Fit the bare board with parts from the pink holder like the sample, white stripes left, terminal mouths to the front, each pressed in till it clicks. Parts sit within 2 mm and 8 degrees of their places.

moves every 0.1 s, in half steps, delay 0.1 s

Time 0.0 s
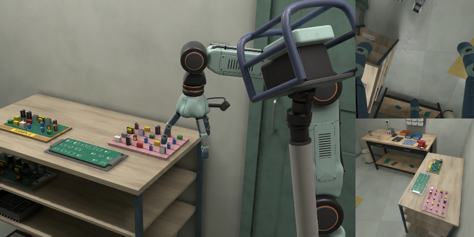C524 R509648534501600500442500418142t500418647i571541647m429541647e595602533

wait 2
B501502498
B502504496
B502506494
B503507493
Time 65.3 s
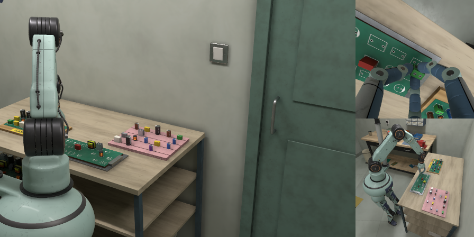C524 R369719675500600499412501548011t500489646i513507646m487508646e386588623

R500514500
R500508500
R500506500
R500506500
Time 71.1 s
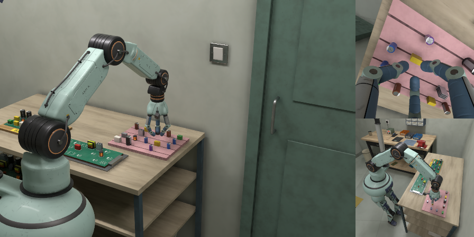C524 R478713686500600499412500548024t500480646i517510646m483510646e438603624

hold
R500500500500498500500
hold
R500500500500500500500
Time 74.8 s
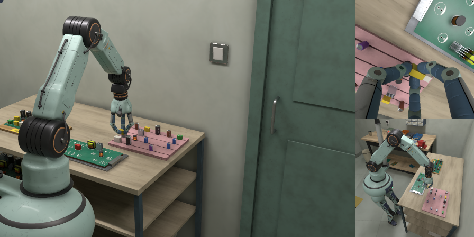C524 R437708679500600499412501547012t500486646i512507646m488507646e419587618

R393500484
R395500485
R396500484
R396502484501502503500
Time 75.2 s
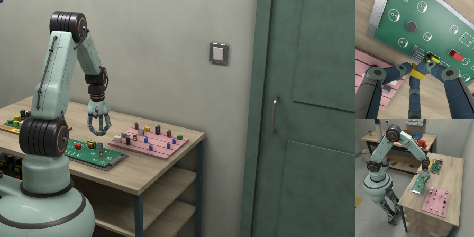C524 R414708676501600499412501547012t500486646i512507646m488507646e408582616

R396504484
R395506485
R397510485
R412518487
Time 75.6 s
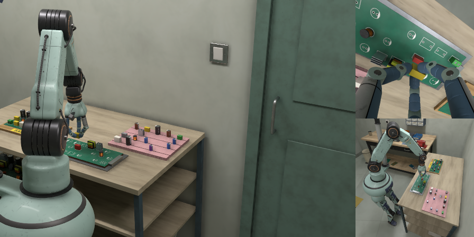C524 R391709672500600500412500548012t500486646i512507646m488507646e398580615

R433526489
R463530495
R489528498
R500516500
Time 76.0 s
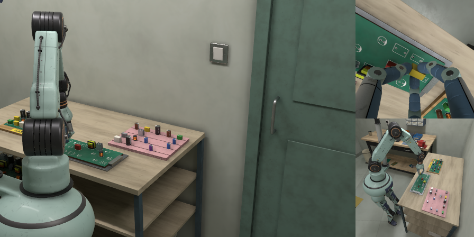C524 R379715670500600500412500548012t500486646i512507646m488507646e391583618

hold
R500500500
hold
R500502500
R502512501
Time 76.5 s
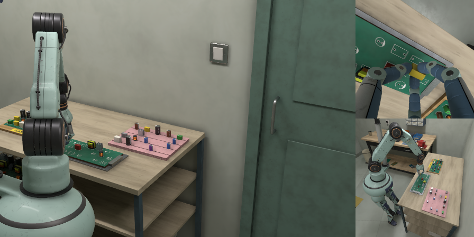C524 R379716670500600500412500548012t500486646i512507646m488507646e391583618

R502522501497502501500
R499522502
R500518500
R500514500
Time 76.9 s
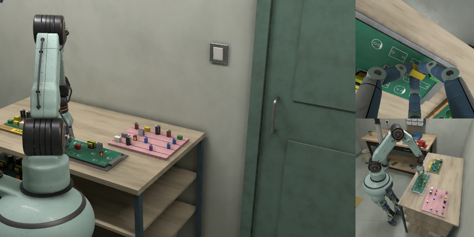C524 R379720670499600498413500548012t500486646i512507646m488507646e391586621

R500510500i489496495m510496495
R500506500
R500504500
R500506500
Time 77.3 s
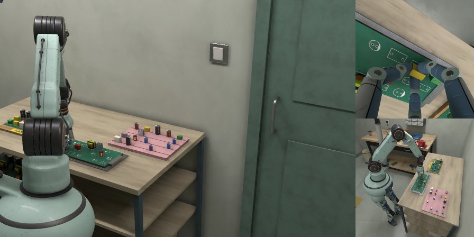C524 R379722670499600498413500548012t500486646i512507646m488507646e391587622

hold
R500504500
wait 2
R500506500t500513493i482491488m518491489
R500510500t500521488i472485479m527485480
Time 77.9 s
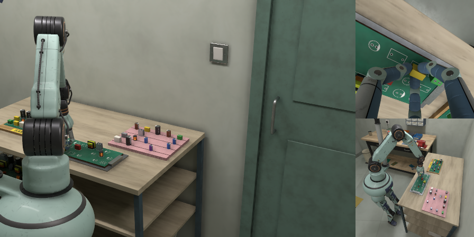C524 R379722670499600498413500548012t500487646i512507646m488507646e391587623

R500516500t500523486i470484476m530484477
R500520500t500522486
R500524500
R500526500i472484478m529484477
